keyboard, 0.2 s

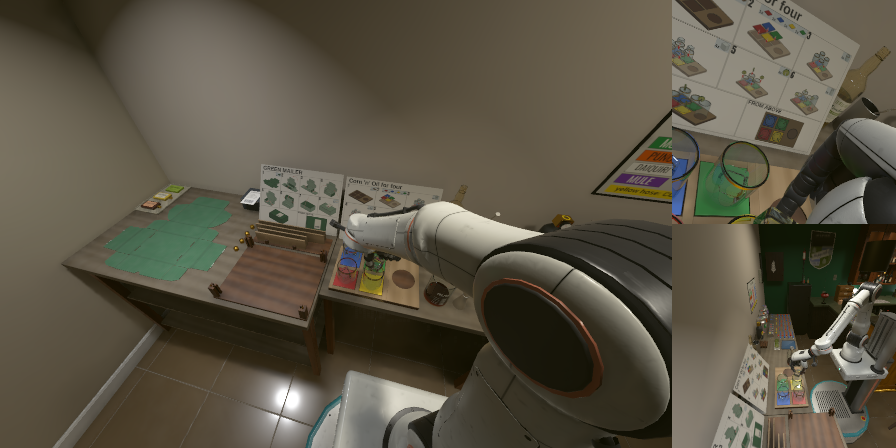R 145 646 487, 0 100 0, 70 0 72, 20, tips 21 38 177, 21 94 178, 10 64 89, -15 61 79, -31 59 72. Base. Camera 817, 0 69 72, 100 0 0

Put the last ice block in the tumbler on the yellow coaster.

> a1 f17 x15
